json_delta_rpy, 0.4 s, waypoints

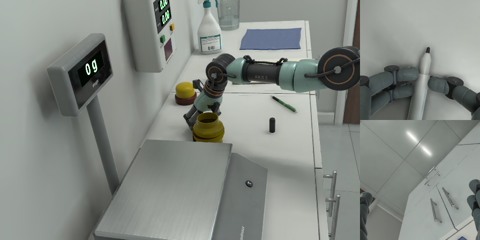R 656 -237 145, 0 0 -100, 0 100 0, 126, tips 0 -75 146, 12 74 147, -12 74 147. L 679 578 4, 39 17 -90, 4 -98 -17, 13, tips 0 18 129, 12 -10 131, -12 -15 131. Camera -213 1089 653, 77 -38 -52, -51 -85 -12

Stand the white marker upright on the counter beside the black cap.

{"right": {"position": {"x": 0.4, "y": 0.0, "z": -0.1}}, "left": {"position": {"x": -0.5, "y": -3.2, "z": 0.4}, "grip": 0.00, "thumb": {"thumb_x": 0.0, "thumb_y": -2.7, "thumb_z": -0.8}, "index": {"index_x": 0.0, "index_y": 2.1, "index_z": -1.6}, "middle": {"middle_x": 0.0, "middle_y": 2.4, "middle_z": -0.8}}}
